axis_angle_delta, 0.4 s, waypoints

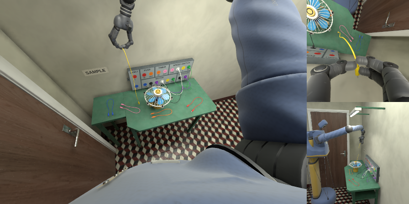R 851 42 535, -7 39 -92, -26 88 39, 0, tips 0 -14 158, 15 3 160, -15 13 161. Base. Head -12 53. Camera 132 -21 855, 59 -13 -80, -22 -98 0

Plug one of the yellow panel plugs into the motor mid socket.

position: 0.9 -0.3 6.9; rotation: 0.30 0.01 -0.95 17.0; thumb: 0.0 1.2 -0.8; index: 0.0 -0.9 -0.5; middle: 0.0 -1.2 -0.6
base: 0.0 0.0 0.0
